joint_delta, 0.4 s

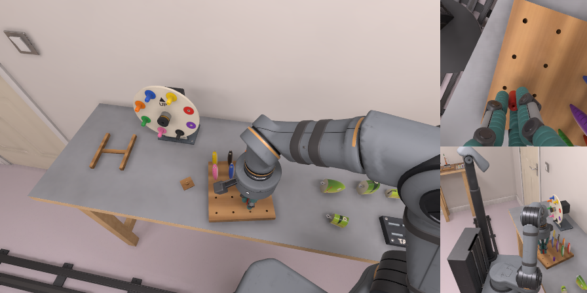R joints 21 -104 18 108 -20 62 63, 261 278 77, 4 2 -100, -8 100 1, 13. Torso joints 722. Base. Camera 3 210 668, 51 33 -79, 55 -84 0

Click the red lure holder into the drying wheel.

R435396486454213562788487 B500500500
